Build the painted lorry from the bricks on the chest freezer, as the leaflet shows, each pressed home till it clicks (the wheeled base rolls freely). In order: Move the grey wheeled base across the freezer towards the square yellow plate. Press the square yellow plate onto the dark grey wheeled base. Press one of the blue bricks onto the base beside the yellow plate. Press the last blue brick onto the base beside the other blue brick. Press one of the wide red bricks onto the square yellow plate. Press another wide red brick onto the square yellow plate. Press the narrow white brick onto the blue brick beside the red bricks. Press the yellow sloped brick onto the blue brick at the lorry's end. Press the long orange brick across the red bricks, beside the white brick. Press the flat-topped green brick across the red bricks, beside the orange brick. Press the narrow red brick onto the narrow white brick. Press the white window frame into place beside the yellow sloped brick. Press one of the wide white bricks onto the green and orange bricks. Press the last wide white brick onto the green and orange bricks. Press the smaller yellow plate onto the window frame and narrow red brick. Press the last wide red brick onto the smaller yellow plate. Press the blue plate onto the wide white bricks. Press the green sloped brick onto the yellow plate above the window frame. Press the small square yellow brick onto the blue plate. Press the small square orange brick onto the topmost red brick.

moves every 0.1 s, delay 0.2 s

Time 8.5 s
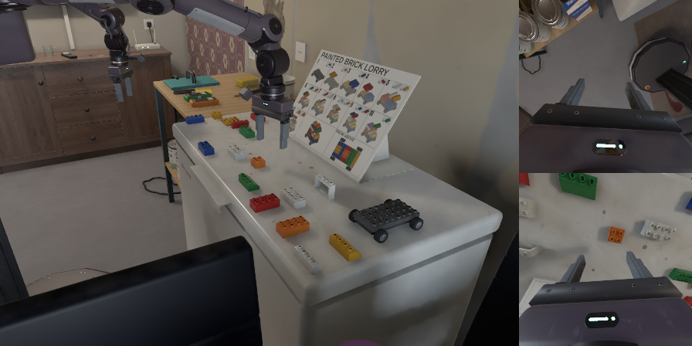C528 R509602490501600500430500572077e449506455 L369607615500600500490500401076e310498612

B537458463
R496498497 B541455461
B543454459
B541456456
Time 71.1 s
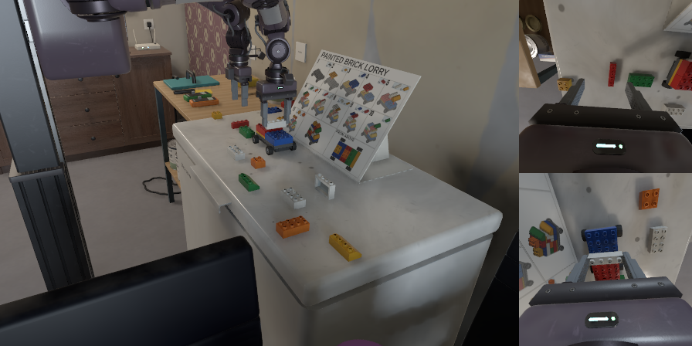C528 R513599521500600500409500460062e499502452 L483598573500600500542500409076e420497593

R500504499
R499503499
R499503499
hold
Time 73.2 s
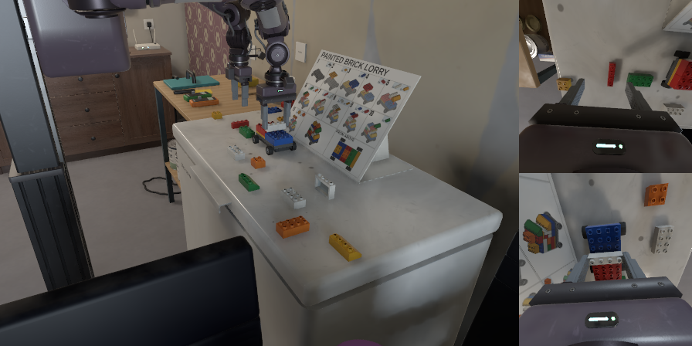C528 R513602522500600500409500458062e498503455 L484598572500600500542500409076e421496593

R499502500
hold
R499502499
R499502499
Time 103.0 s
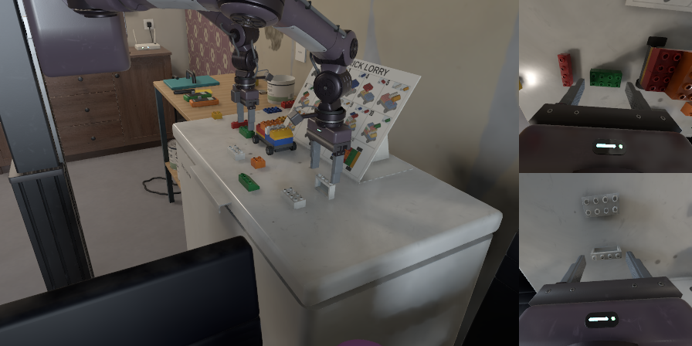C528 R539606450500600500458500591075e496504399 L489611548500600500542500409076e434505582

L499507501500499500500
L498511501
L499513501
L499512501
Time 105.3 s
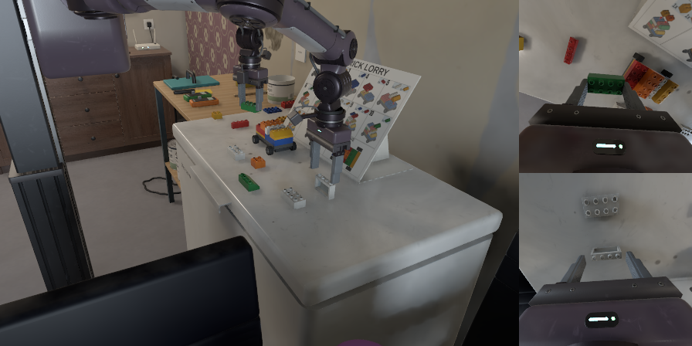C528 R539606450500600500458500591075e495505399 L494594545500600500574500432062e435498580

L513501488500462500500e513501481
L512502489500462500500e512503482
L512504489500464499500e510508484
L510507490500470499500
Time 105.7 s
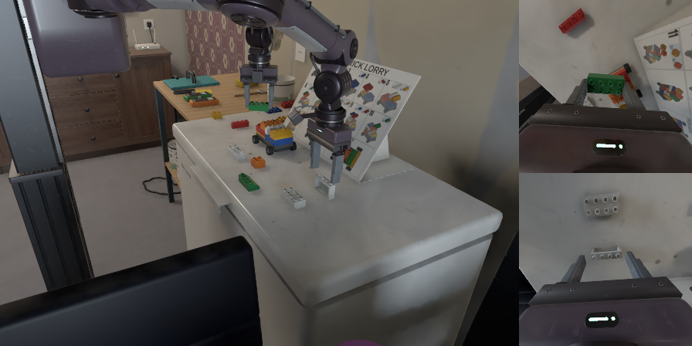C528 R539606450500600500458500591075e496504399 L501592539499600500600501491062e441497573

L507510493500477500500e508508486
Re503496505 L504509496500486500500e506501488
L500508499500493500500e504499492
L499508500
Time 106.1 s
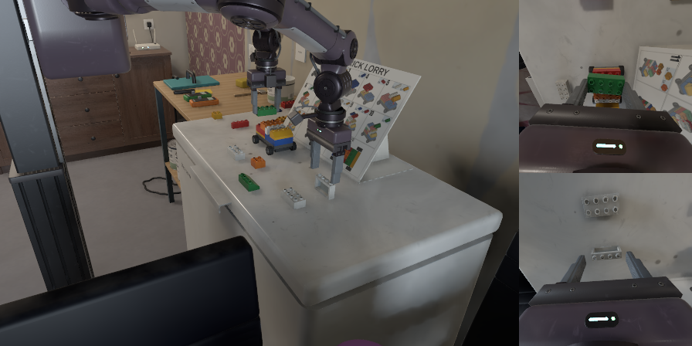C528 R539606450500600500458500591075e495505399 L506595535500600500593500536062e444501567

L498510501
L498510501
L499508500
L499505499
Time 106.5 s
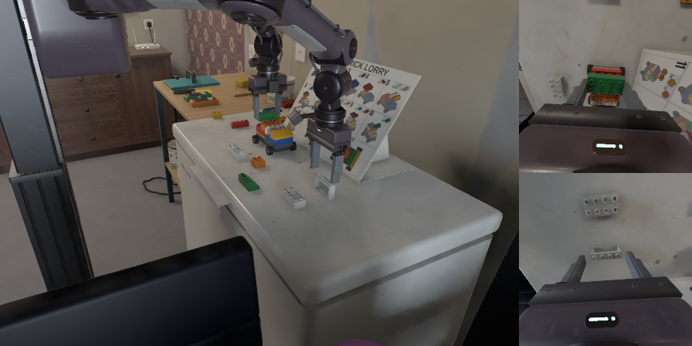C528 R539606450500600500458500591075e496504399 L507598534500600500591501542062e445502565

L499503498
L499502499
hold
hold
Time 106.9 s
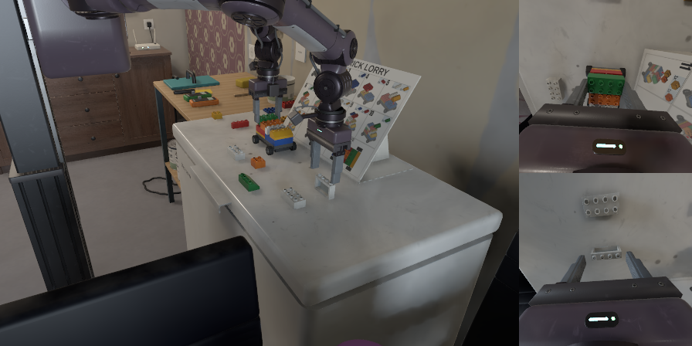C528 R539606450500600500458500591075e496504399 L507601534500600500591500542062e446503565

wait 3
L499500500500499500500
L499501500500498500500
hold
hold
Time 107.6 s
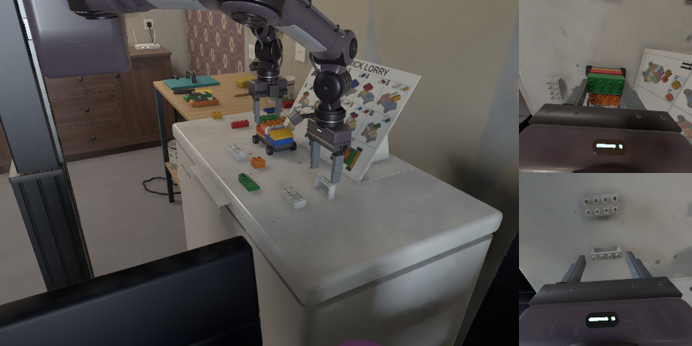C528 R539606450500600500458500591075e496504399 L507601534500600500591500542062e446504564

L499502500
hold
L498503500
L498503501
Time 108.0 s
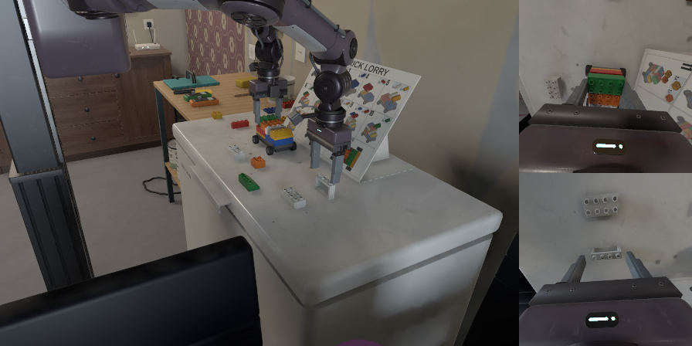C528 R539606450500600500458500591075e496504399 L507602534500600500590501543062e446504564

L498504501
L498506501
L498508500
L498510501
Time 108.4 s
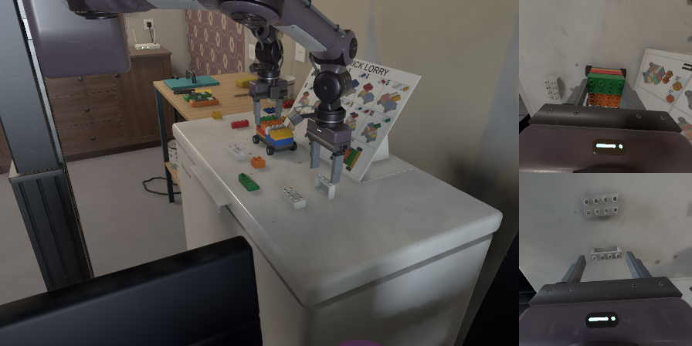C528 R539606450500600500458500591075e496504399 L507602533500600500590500543062e446504564

L498511501
L497513502
L497514502
hold
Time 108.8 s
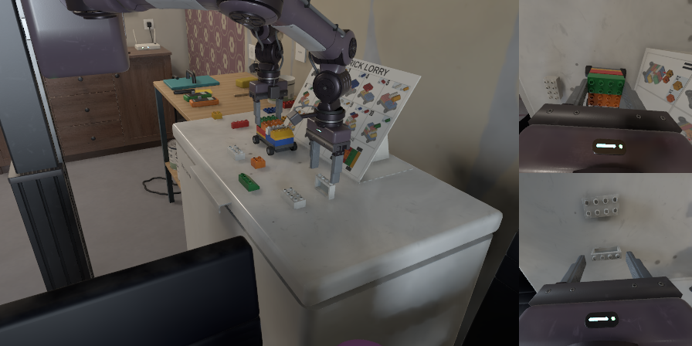C528 R539606450500600500458500591075e496504400 L508602533500600500590500543062e446505563

L497512501
hold
hold
L497512502
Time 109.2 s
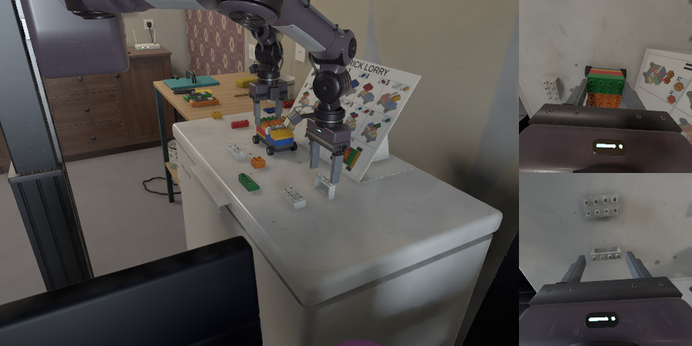C528 R539606450500600500458500591075e496504400 L507603533500600500590500543062e446505563

L497511502
L497507502
L497502501
L498501501
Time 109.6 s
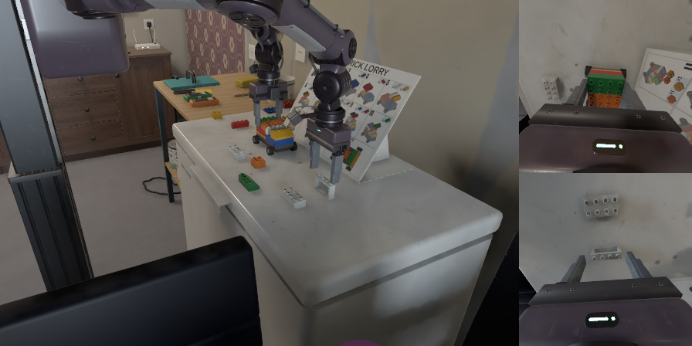C528 R539606450500600500458500591075e496504400 L507603533500600500590500543062e446505563

L498500501500500500513
hold
hold
hold
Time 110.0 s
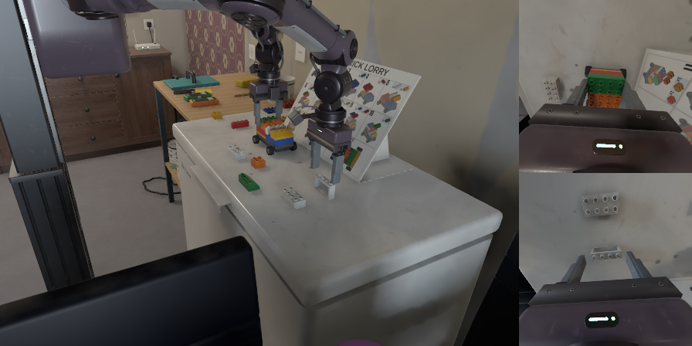C528 R539606450500600500458500591075e496504399 L507603533500600500590501543062e446505564

hold
L498500500
hold
hold
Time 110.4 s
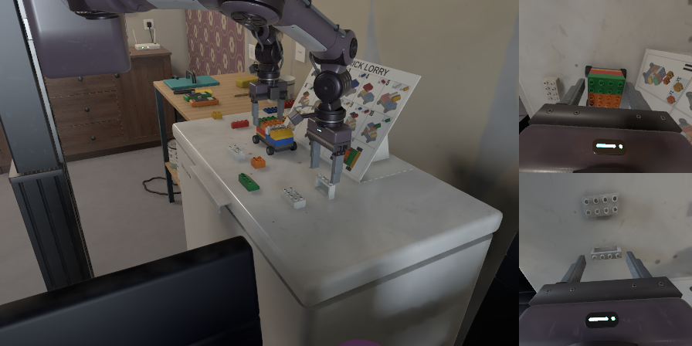C528 R539606450500600500458500591075e496504399 L507603533500600500590500543075e446505564

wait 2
L498497501
L498493501
L498486502
L496481504
L490485512
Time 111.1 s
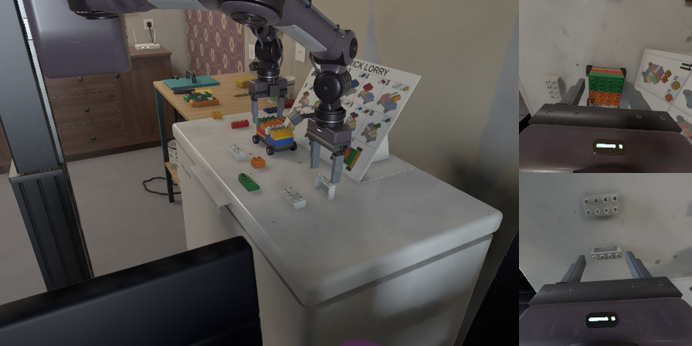C528 R539606450500600500458500591075e496504399 L507601534500600500590500543075e446504565

L483494522
L476505535e482494529
L470515545500501500500e476498534
L466523549e472504535
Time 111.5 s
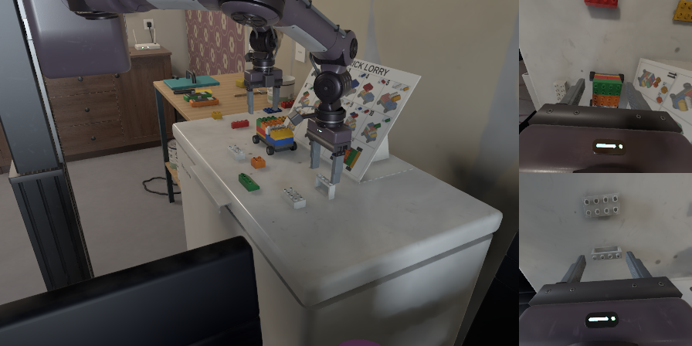C528 R539606450500600500458500591075e496504399 L504595539500600500590500543075e442500571

L466528547e473507530
L472526540
L478523530
L486515518
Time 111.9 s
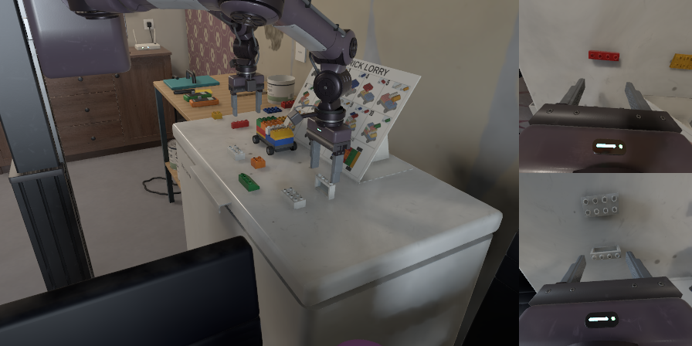C528 R539606450500600500458500591075e496504399 L490604559500600500590500543075e430501586

L493508509
hold
hold
hold
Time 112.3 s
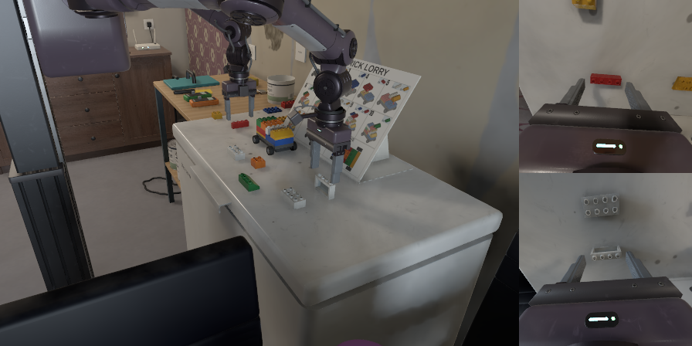C528 R539606450500600500458500591075e496504399 L484611568500600500591500542075e424504591

hold
L499504500
L499507500
L498510500
L498512501
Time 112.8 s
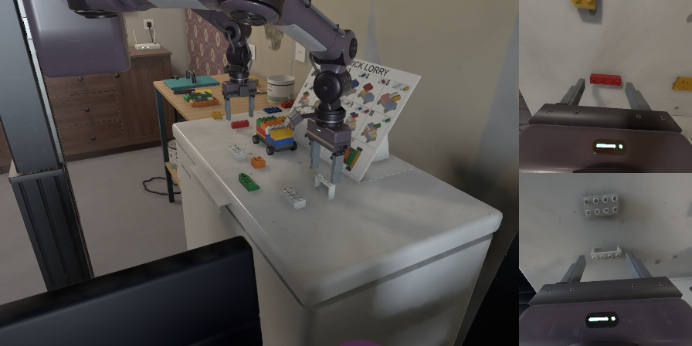C528 R539606450500600500458500591075e496504399 L484611568500600500591500542075e424504591

L498511500
L499508500500500500476
L499506500
hold
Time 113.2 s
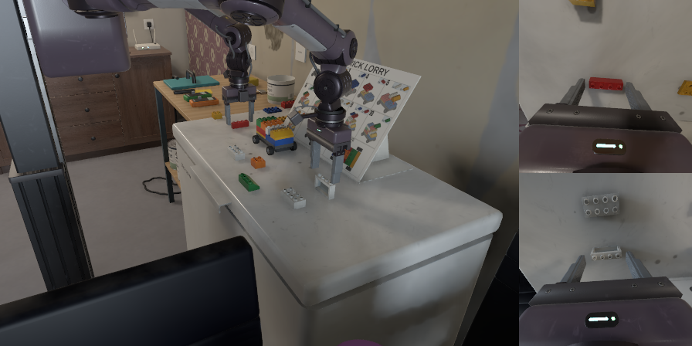C528 R539606450500600500458500591075e496504399 L483615568500600500591500543075e425507590

hold
L499501501
hold
hold
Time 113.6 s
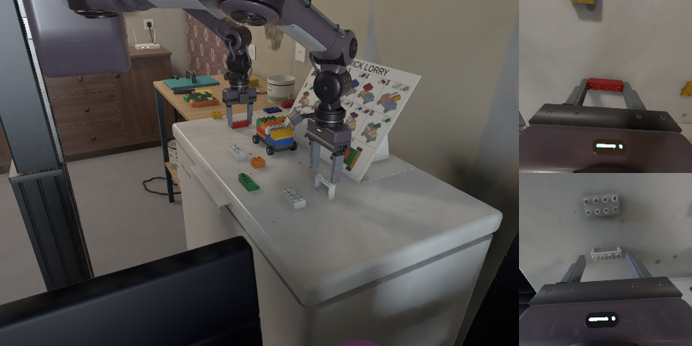C528 R539606450500600500458500591075e496504399 L484617568500600500591500542063e425508590

hold
L499497499
L500491497
L505478490
L511466481
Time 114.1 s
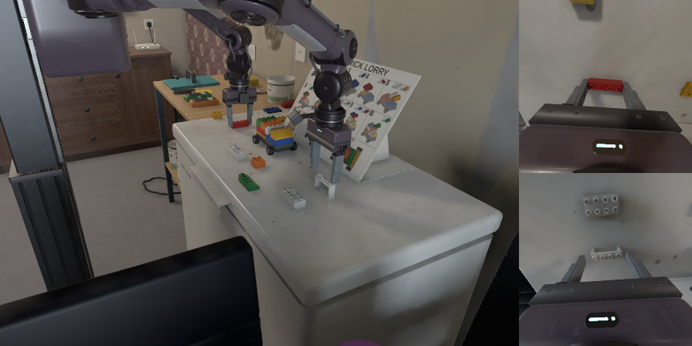C528 R539606450500600500458500591075e496504399 L484617568500600500591500542062e425507590

L519461467e518480484
L526462456e527481473
L531468449e532486464
L533477446e533492458
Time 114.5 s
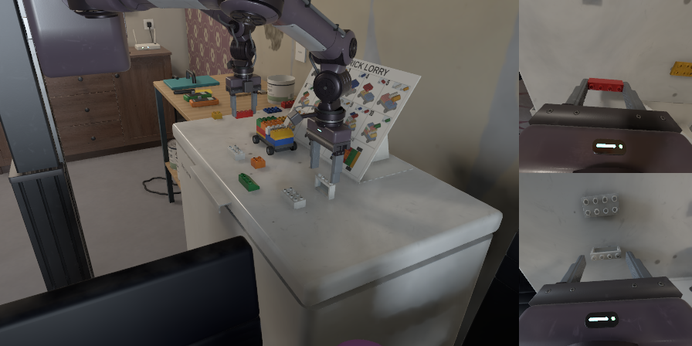C528 R539606450500600500458500591075e496504399 L489604559500600500590500543062e429501587

L531488446e532498452
L529497450
L524504458
L518508468
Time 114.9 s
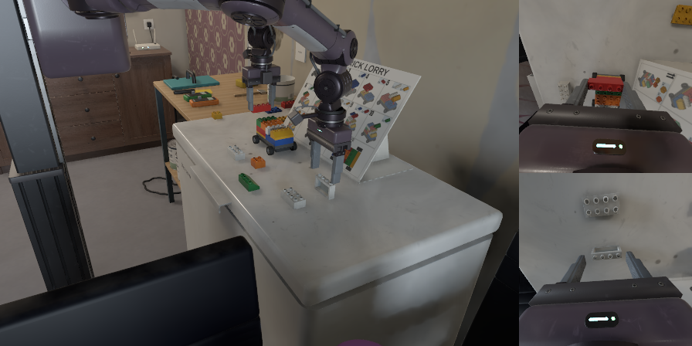C528 R539606450500600500458500591075e496504399 L502593539500600500590500543062e443498569

L511508481
L504507492
L501505499
L499504501
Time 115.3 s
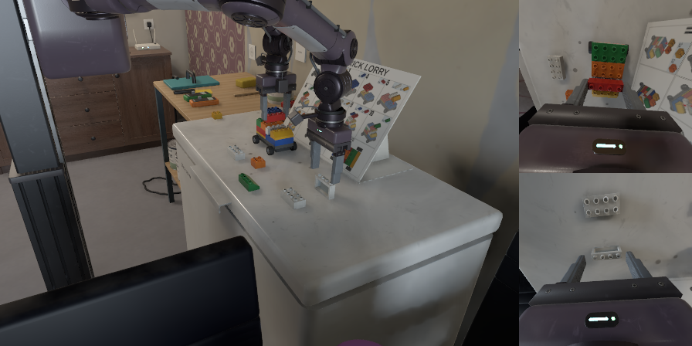C528 R539606450500600500458500591075e496504399 L513595521499600500590501543062e450502553

L498503501
L497503500
hold
L498501501
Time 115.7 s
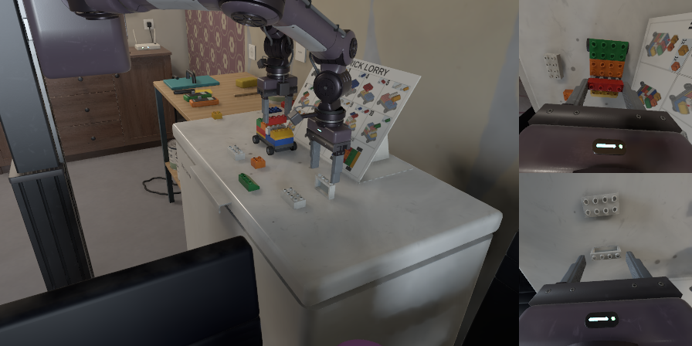C528 R539606450500600500458500591075e496504399 L513597521500600500591500543062e450503552

hold
hold
hold
hold
hold
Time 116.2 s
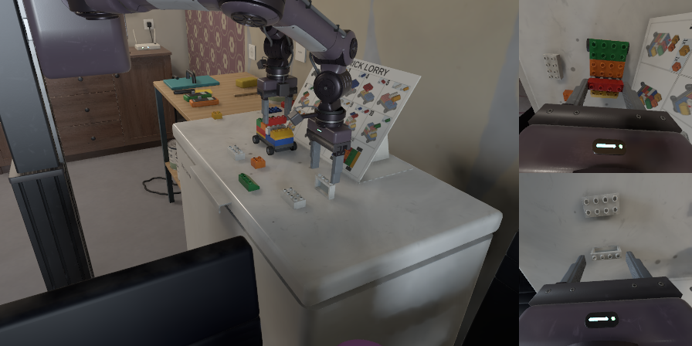C528 R539606450500600500458500591075e496504399 L513597521500600500591500543062e450503552

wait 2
L498501501
L498502501500499500500
L498503501
hold
L498502501
hold
L498501502
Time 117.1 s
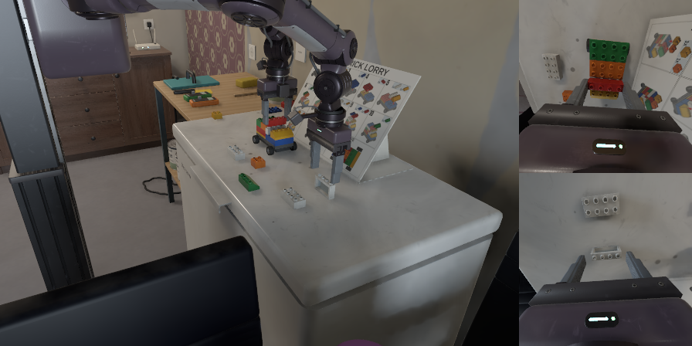C528 R539606450500600500458500591075e496504399 L513598521499600500590500543062e450504552

L498502501
hold
L498503500
L498504500
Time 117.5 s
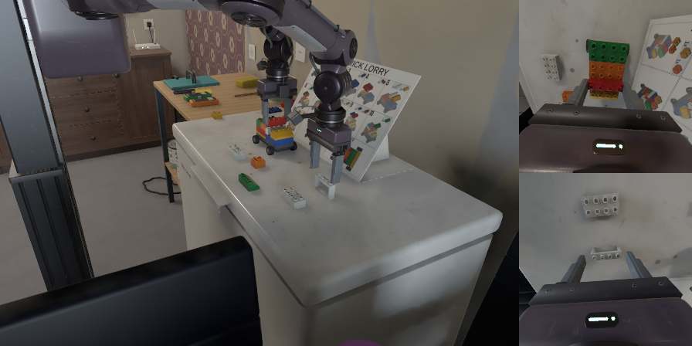C528 R539606450500600500458500591075e496504399 L513598522500600500590500543062e450504552

L498506501
L498508501
L498508501
L498508501
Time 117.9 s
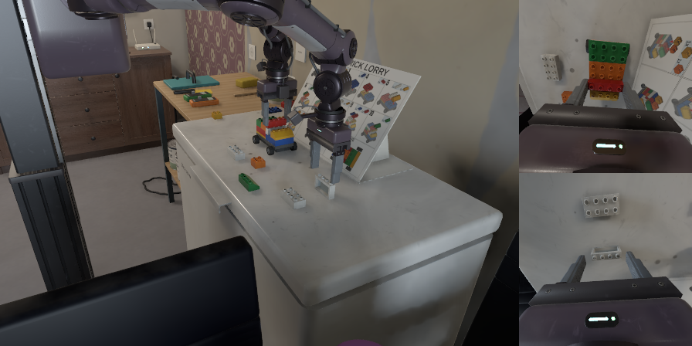C528 R539606450500600500458500591075e496504399 L513599521500600500590500543062e450504552

L498509501
hold
hold
hold
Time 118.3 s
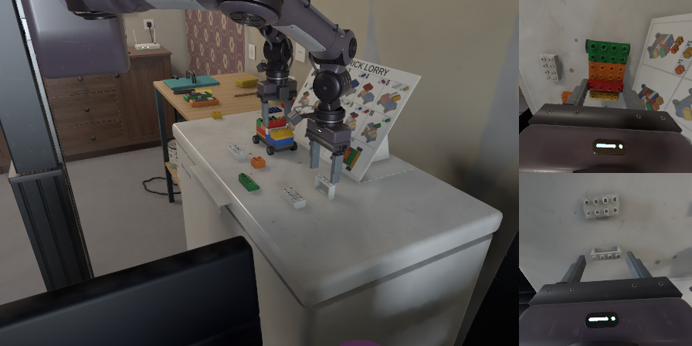C528 R539606450500600500458500591075e496504399 L513600521500600500590500543062e450505551

hold
hold
hold
hold
